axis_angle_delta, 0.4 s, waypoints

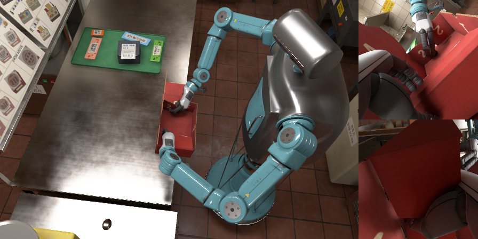R 480 -102 877, 69 14 -71, -2 99 17, 0, tips 15 41 123, 21 54 125, 4 53 125. L 488 121 928, 26 -30 -92, -4 95 -32, 55, tips 15 -12 125, 21 -82 125, 4 -81 126. Base. Camera 407 751 2115, 2 -54 -84, -99 -11 4

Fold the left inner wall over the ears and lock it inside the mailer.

right position: -0.1 -0.2 -1.1; rotation: 0.06 -1.00 0.07 2.2; thumb: 0.2 1.4 -0.5; index: -0.1 -1.2 -0.5; middle: 0.0 -0.5 -0.2
left position: 0.2 -0.4 -1.5; rotation: 1.00 0.04 0.01 15.7; gripper: 6.2; thumb: 0.0 0.2 0.0; index: 0.0 -0.5 0.0; middle: 0.0 -0.4 0.0
base: 0.0 0.0 0.0
